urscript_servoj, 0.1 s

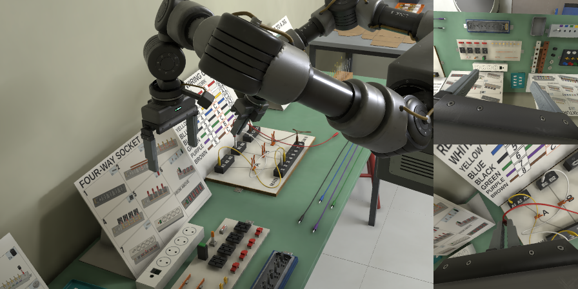R joints 99 4 -125 78 -43 -8 -3, 676 -40 186, 45 16 -88, -13 -96 -24, 8. L joints 150 51 -142 103 -83 32 127, 450 470 429, 0 0 -100, 0 100 0, 110. Torso joints 800. Base. Camera -252 1170 998, 56 -67 -49, -78 -62 -5
servoj([1.7355, 0.0784, -2.1732, 1.3649, -0.7452, -0.1378, -0.0439]) # right
rq_move(237) # right
servoj([2.6189, 0.8966, -2.4818, 1.7993, -1.4498, 0.5600, 2.2210]) # left
rq_move(0) # left
set_torso([0.800])
set_base([0.000, 0.000, 0.0000])

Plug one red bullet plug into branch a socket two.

servoj([1.6965, 0.0848, -2.1909, 1.3285, -0.6944, -0.2460, -0.2199]) # right
rq_move(255) # right
servoj([2.6207, 0.8938, -2.4815, 1.7963, -1.4521, 0.5636, 2.2188]) # left
set_torso([0.798])
set_base([0.000, 0.000, -0.0002])
